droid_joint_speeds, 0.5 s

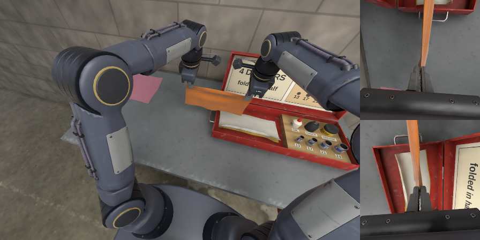R joints -32 27 -16 76 -16 73 -69, 531 -120 196, 21 0 -98, 98 -1 21, 2. L joints -38 29 -24 75 -12 73 -72, 534 120 196, 21 0 -98, -98 0 -21, 3. Torso joints 383. Base. Camera 45 23 590, 59 18 -79, 29 -96 0

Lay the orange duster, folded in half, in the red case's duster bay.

[0.00, 0.00, 0.00, 0.00, 0.00, 0.00, 0.00, 1.00, 0.00, 0.00, 0.00, 0.00, 0.00, 0.00, 0.00, 0.95, 0.000, -0.005, -0.254, -0.008]
